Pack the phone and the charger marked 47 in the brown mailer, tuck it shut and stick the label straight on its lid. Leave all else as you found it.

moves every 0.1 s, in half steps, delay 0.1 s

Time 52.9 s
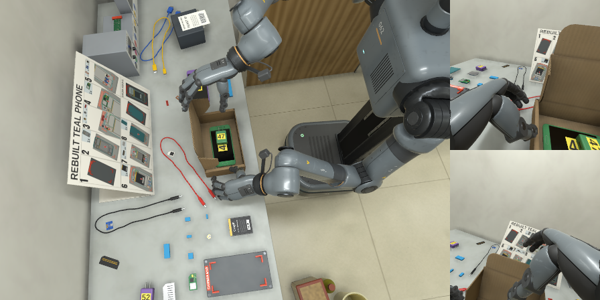C570 R474660338470586458406466497088t517494623i528599625m506599625r483599621e540656438 L489718304462574555583500556047t518485624i526422625m506421625r485421621e604730304

R408482489500508513500 Lt496503499
R412504489498508512500 Lt495503499
R424526491498506510500
R446546495500506511500
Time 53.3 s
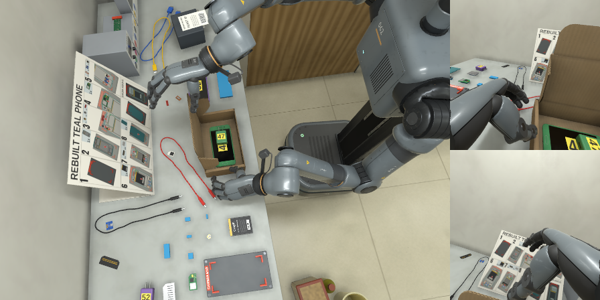C570 R455657335462583460409459502088t517494623i528599625m506599625r483599621e540653428 L489718304462574555583500556047t517485623i526422625m506421625r485421621e604730304

R470558500500506511500
R489556502499504508500 Lt496503501
R497540501498504506500e497510509
R499522502499502502500e502498507
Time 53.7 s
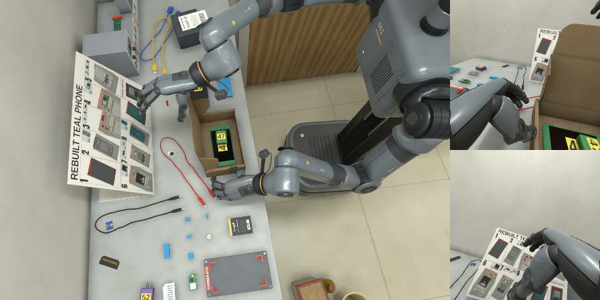C570 R450668335455581461412453505088t517494623i528599625m506599625r483599621e540657428 L489718304462574555583500556047t516485623i526422625m506421625r485421621e605730304

R500508500e497496501
Lt497504500
hold
hold
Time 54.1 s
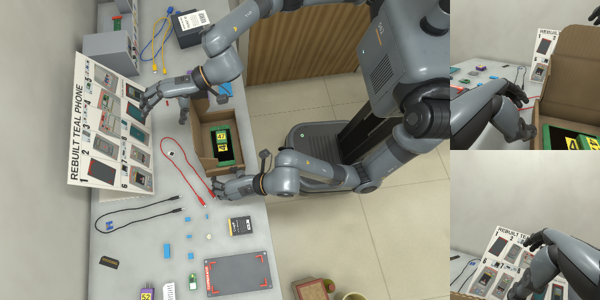C570 R450670335455580461412453505088t517494623i528599625m506599625r483599621e540657428 L489718304462574555583500556047t516485624i526422625m506421625r485421621e604730304

hold
R497502501
Lt497505500
R496502500
Lt498505500
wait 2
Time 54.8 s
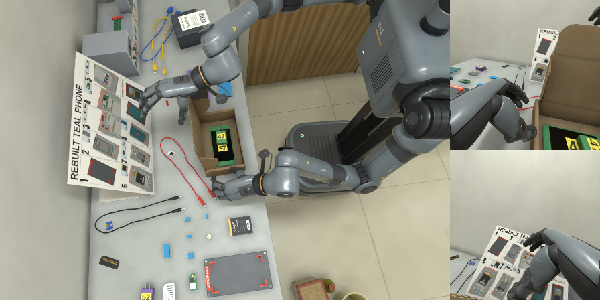C570 R449670335455580461412453505088t517494623i528599625m506599625r483599621e540657428 L489718304462574555583500556047t517485624i526422625m506421625r485421621e604730304

R512500502
R527500502
R549502499502502501500 Lt497505500
R572504495506504500500
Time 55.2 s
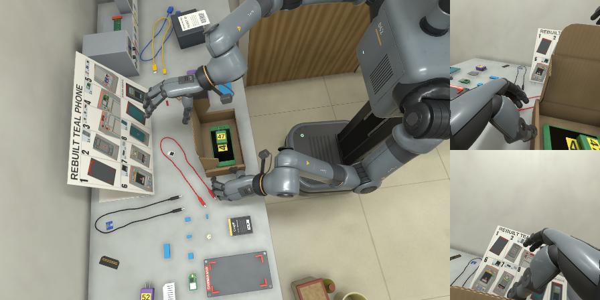C570 R456670335454580462412453506088t517494624i528599625m506599625r483599621e540657432 L489718304462574555583500556047t517485624i526422625m506421625r485421621e604730304

R586512491507504498500
R590520486507504498500e500482513
R588532486510504497500e500480504 Le506498502
R585542484508504495500
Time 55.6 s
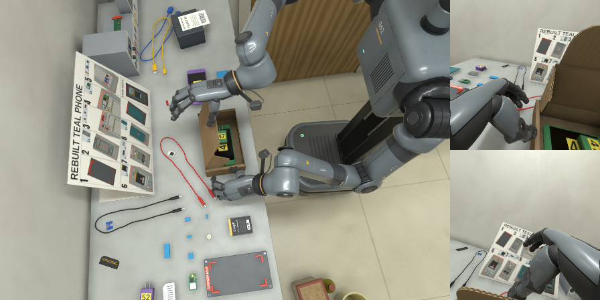C570 R474674333454582468412453506087t517495624i528599625m506599625r483599621e540654435 L489719304462574555583500556049t516487624i526422625m506421625r485421621e605729304

R579554482508504490500e502496490
R569560481507504486500e500488477 Lt499500500
R559568484510504480500 Lt502498500
R550570485508502477500t500497500 Lt502497500
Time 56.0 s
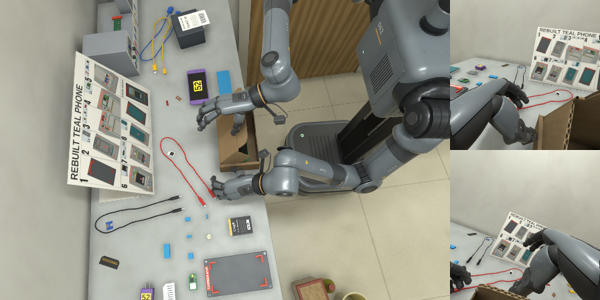C570 R490687330461588474408461506086t517496624i528599625m506599625r483599621e540654431 L489720305462574555583500556051t514489624i526422625m506421625r485421621e605730304

R539572487504502478500t500497499 Lt503497500
R531570490503502480500
R524580494502500482500
R512592492500500487500 Lt500499500
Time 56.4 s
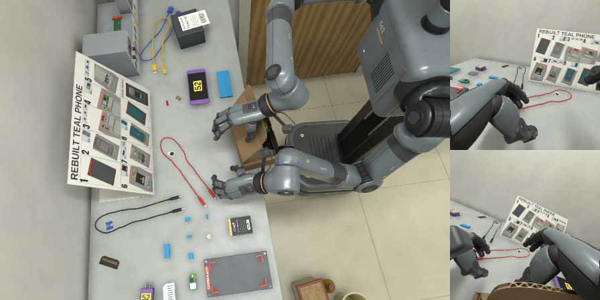C570 R500699329476594477403477505084t518499624i528599625m506599625r483599621e540658428 L490718306462574555583501556048t517486624i526422625m506421625r485421621e605730304

R502580488500502494500t498493499
R503550492501502496500t498492499 L496504494
R504520501t498494499
L503496503
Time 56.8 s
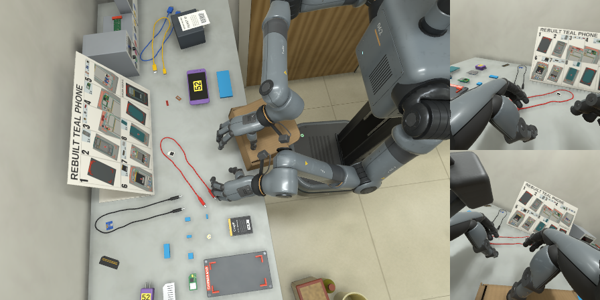C570 R501709327482596477402483506093t517489623i528599625m506599625r483599621e540663427 L489720304462574555583500556048t517486624i526422625m506421625r485421621e605730304

R496506505t498502500
Rt498505501
Rt498508502
Rt498510502
